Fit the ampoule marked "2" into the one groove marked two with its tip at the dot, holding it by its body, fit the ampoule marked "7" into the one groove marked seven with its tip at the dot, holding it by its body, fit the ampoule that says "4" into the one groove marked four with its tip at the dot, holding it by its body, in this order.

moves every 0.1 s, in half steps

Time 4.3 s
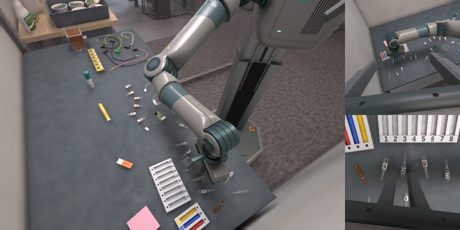C551 R531658304500600500470500595025e491599379 L590539334426564481474499597128e707453375

R498522501500496500497
R500516500
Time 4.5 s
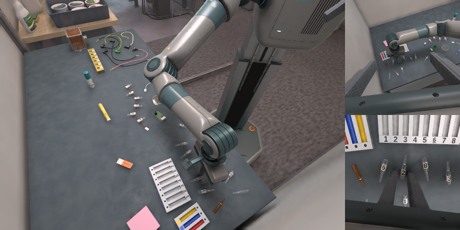C551 R530660304500600500469500595022e491600379 L590539334426564481474499597128e707453375

R503510500500500500497
hold
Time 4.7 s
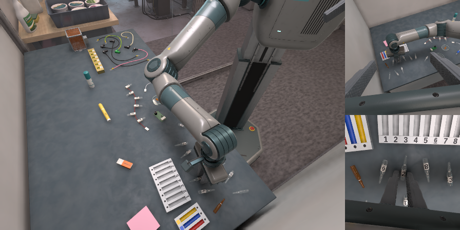C551 R530661304500600500469500595019e492600379 L590539334426564481474499597128e707453375

hold
R500502503500500500497
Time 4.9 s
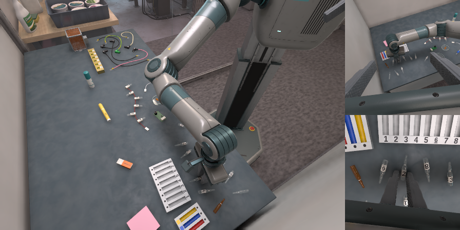C551 R530661304500600500469500595019e492600379 L590539334426564481474499597128e707453375

hold
R500500503500500500497
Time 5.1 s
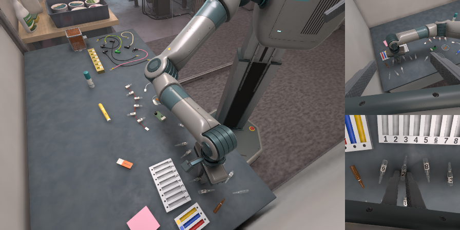C551 R530661304500600501468500595016e492600379 L590539334426564481474499597128e707453375

R501500502
R501500502498500501497
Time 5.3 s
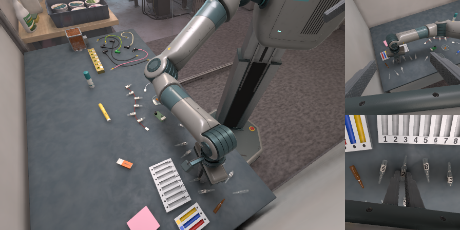C551 R530661304500600501468500595013e492600379 L590539334426564481474499597128e707453375

hold
R501500502500500500497
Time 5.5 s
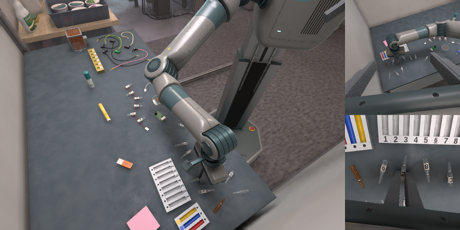C551 R530661304500600500468500595010e492600379 L590539334426564481474499597128e707453375

hold
hold
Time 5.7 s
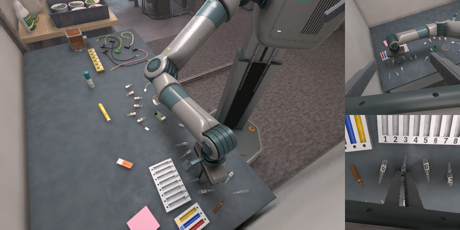C551 R530661304500600500469500595010e492600379 L590539334426564481474499597128e707453375

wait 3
R503502503
hold
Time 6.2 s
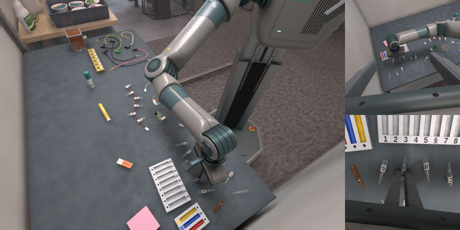C551 R530661304500600500469500595010e492600379 L590539334426564481474499597128e707453375

hold
hold
R503490503
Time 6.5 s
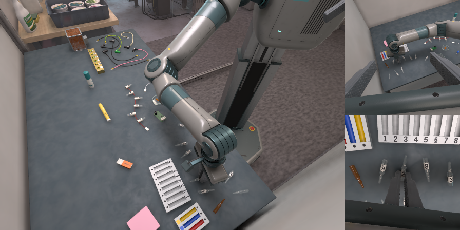C551 R530661304500600500469500595010e492600379 L590539334426564481474499597128e707453375

R500476503
R492460496500498500500
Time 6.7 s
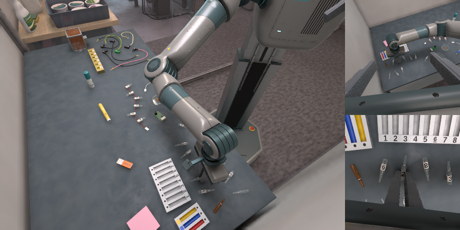C551 R531660304500600500469500595010e491600379 L590539334426564481474499597128e707453375

R478454487500494500500
R448456465500490500500
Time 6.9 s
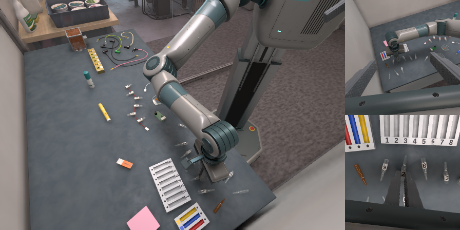C551 R529656303500600500467500594010e491597378 L590539334426564481474499597128e707453375

R421466449500488500500
R407488439500486500500
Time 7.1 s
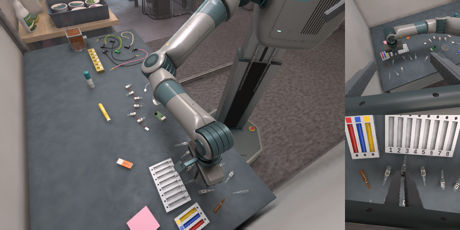C551 R525653300500600501465500594010e490594376 L590539334426564481474499597128e707453375

R413510442500488500500
R438526460498490501500
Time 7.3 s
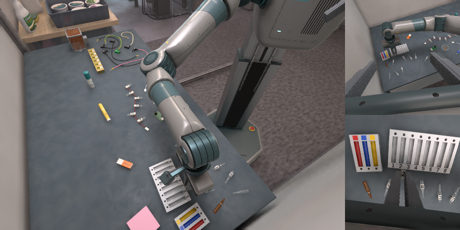C551 R515652293501600501460499592010e490591374 L590539334426564481474499597128e707453375

R465530477498492501500
R488524492
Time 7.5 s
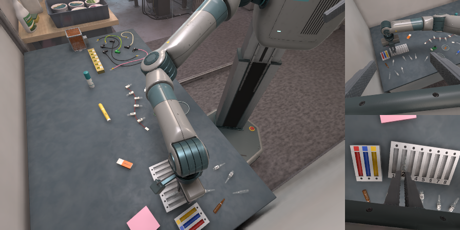C551 R510655291501600501458499591010e491591373 L590539334426564481474499597128e707453375

R496512498
Re504508502
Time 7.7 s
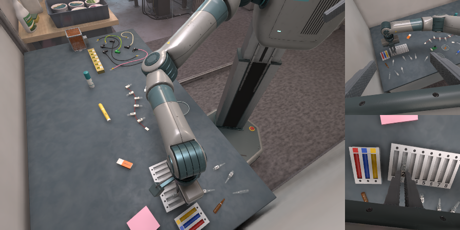C551 R510656290501600501457499590010e491591373 L590539334426564481474499597128e707453375

hold
hold
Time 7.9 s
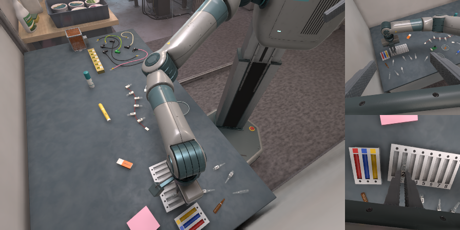C551 R510656290500600501457500590010e491592373 L590539334426564481474499597128e707453375

hold
R502510499
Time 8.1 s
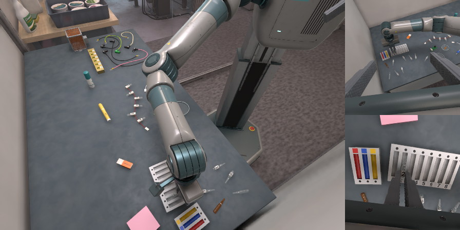C551 R510656290500600501457500590010e491592373 L590539334426564481474499597128e707453375

R502516499
R502518499
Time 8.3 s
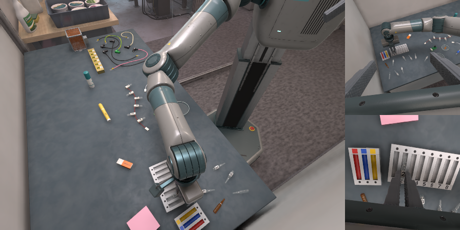C551 R510658290500600501457499590010e492592373 L590539334426564481474499597128e707453375

R500512500
hold
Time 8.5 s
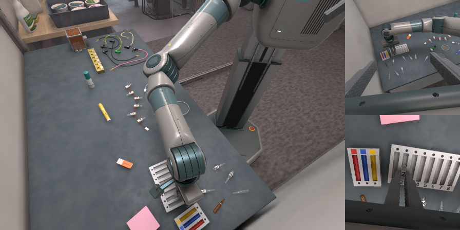C551 R510659290500600501457500590010e492593372 L590539334426564481474499597128e707453375

hold
hold
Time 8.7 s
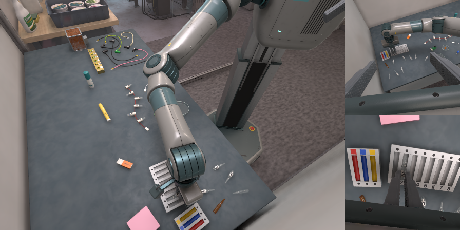C551 R510659290500600501457500590010e492593373 L590539334426564481474499597128e707453375

R501500502500500500507
hold
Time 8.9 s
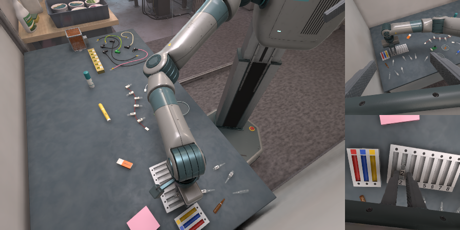C551 R510659290500600501457500590017e492593373 L590539334426564481474499597128e707453375

hold
hold
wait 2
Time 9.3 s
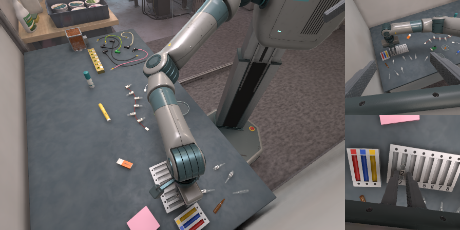C551 R510659290500600501457500590017e492593372 L590539334426564481474499597128e707453375

R501492502
R501482504500502500500
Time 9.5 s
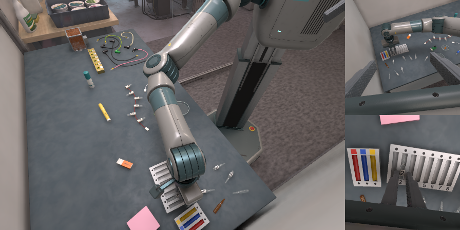C551 R510659290500600501457500590017e492593372 L590539334426564481474499597128e707453375

R503470519500504500500
R506466539500508500508
